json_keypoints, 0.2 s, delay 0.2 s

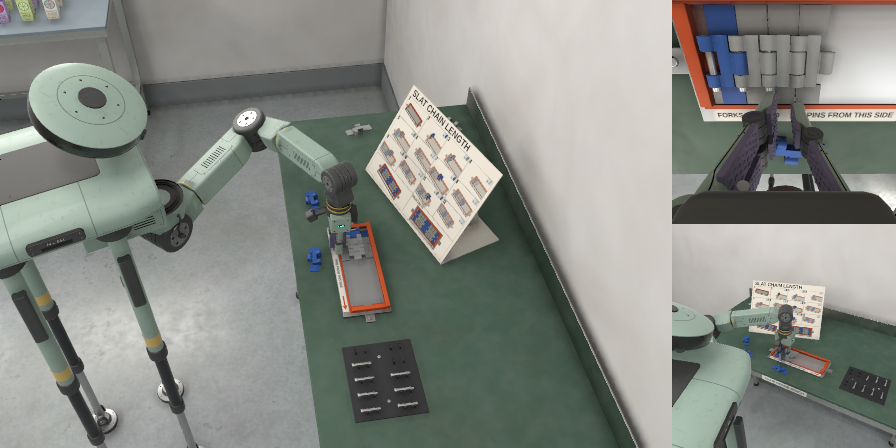R 631 -203 914, -1 0 -100, -31 -95 0, 14. Base. Camera 70 -1339 2349, 30 61 -73, 90 -44 -1
{"arm": {"points": [632.7, -203.4, 1034.1, 636.3, -187.2, 914.1, 625.8, -219.2, 914.1]}, "base": [0.0, 0.0, 0.000]}

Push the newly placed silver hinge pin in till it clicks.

{"arm": {"points": [629.6, -202.9, 1037.4, 635.0, -187.2, 917.4, 624.5, -219.3, 917.5]}, "base": [0.1, 0.0, 0.000]}
